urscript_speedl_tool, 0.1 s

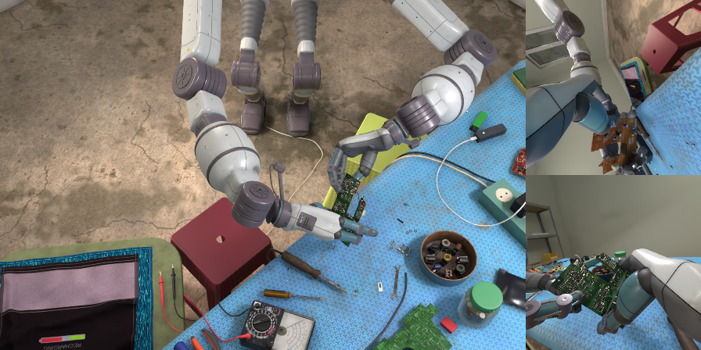R 211 1317 757, 67 68 30, 65 -35 -67, 90, tips 21 -9 153, 29 123 155, 6 79 153. L 199 1286 842, -37 36 -86, 89 -12 -44, 0, tips 20 -54 151, 30 -63 155, 7 -63 155. Camera 1397, 0 83 56, 100 0 0

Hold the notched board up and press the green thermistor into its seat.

speedl(in_tool([0.000, 0.000, 0.000, 0.00, 0.00, 0.00]), a=5) # right
rq_move(96) # right
set_thumb([0.000, 0.000, 0.000]) # right
set_index([0.000, 0.000, 0.000]) # right
set_middle([0.000, 0.000, 0.000]) # right
speedl(in_tool([0.000, 0.000, 0.000, 0.00, 0.00, 0.00]), a=5) # left
rq_move(255) # left
set_thumb([0.000, 0.000, 0.000]) # left
set_index([0.000, 0.000, 0.000]) # left
set_middle([0.000, 0.000, 0.000]) # left
